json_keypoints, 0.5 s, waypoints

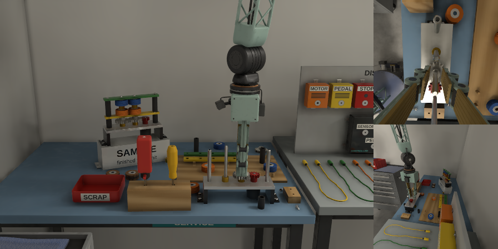R 681 129 80, 0 0 -100, 81 -58 0, 29. Camera -236 840 563, 84 -47 -29, -49 -87 0
{"arm": {"points": [681.3, 128.6, 200.2, 661.0, 143.1, 80.2, 701.1, 114.5, 80.1]}}

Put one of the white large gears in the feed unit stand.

{"arm": {"points": [680.6, 128.5, 214.3, 658.5, 144.4, 94.4, 702.3, 113.1, 94.3]}}
